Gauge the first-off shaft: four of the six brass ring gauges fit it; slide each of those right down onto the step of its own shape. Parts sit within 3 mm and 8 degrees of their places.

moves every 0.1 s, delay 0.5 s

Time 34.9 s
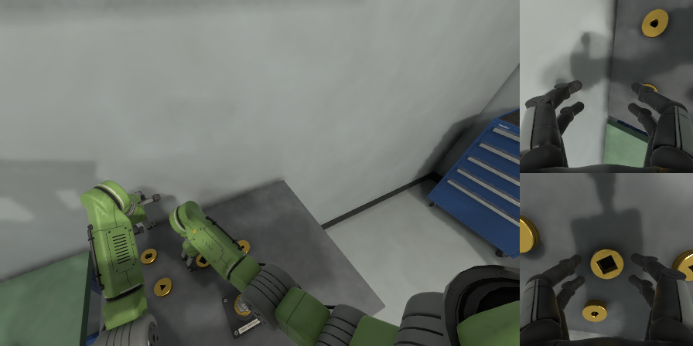C543 R449685339500600500425500434070t518457647i518543647m482543646r482457647e508620288 L400646358481586546542550424070t518543647i518457646m482457646r482543646e438629267

R502506499t500505499i500494499m500494499r500506499
R502503499t500515496i500479494m500479494r500520494
Rt500527490i500462484m500463484r500535485
Rt500534485i500454477m500454476r500543478
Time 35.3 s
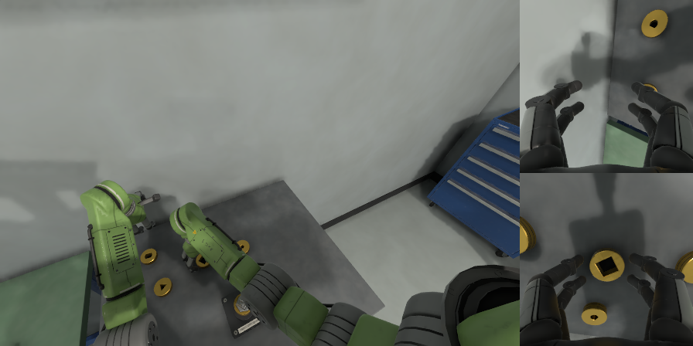C543 R448690340500600500425500434051t518467647i518534647m482533647r482466647e507621289 L400646358481587546543550424070t518543647i518457646m482457646r482543646e438629267

Rm500456477
hold
R502498498t499532486r500541480
R504488496
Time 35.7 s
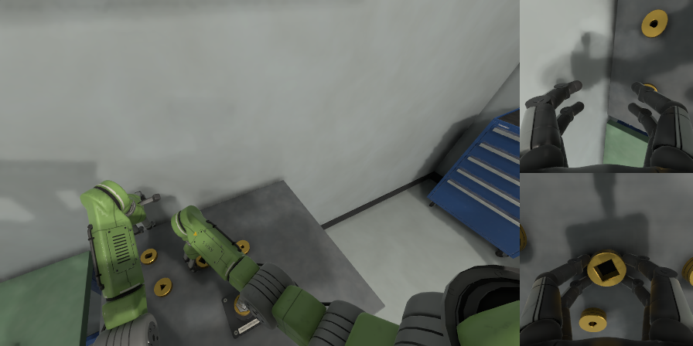C543 R448691340499600500425500434042t519471646i518529646m482528646r482473646e507621290 L400646359481587546542550424070t518543647i518457646m482457646r482543646e438629267

R507476493500501500500
R517467483
R528463472500501500500
R534463467500502500500
